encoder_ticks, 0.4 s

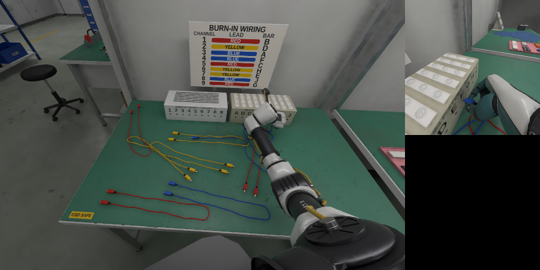R joints 26 34 68 -15 -73 118, 518 -633 874, 54 -22 -81, -38 -92 0, 0, tips 17 37 124, 17 59 125, 7 45 63, -11 43 56, -22 42 51. Torso joints 334. Base. Head -25 44. Camera 86 -40 1435, 62 -30 -73, -42 -91 2
2346,2430,2818,1881,1221,3392,0,17,37,124,17,59,125,7,45,63,-11,43,56,-22,42,51,334,0,0,2048,1763,2549

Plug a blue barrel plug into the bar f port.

2396,2402,2756,1831,1209,3424,0,19,62,112,21,31,111,7,45,63,-11,44,55,-22,41,51,334,0,0,2048,1765,2549
